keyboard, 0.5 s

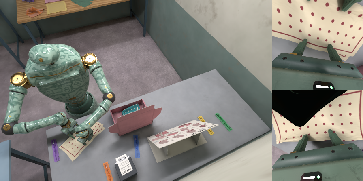R -450 1221 407, 32 93 -17, -48 1 -87, 70. L -350 1222 355, -2 100 1, 49 0 87, 70. Base. Camera 2039, 1 84 55, 100 -1 0

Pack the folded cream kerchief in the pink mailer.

R> f3 x3 L> f4
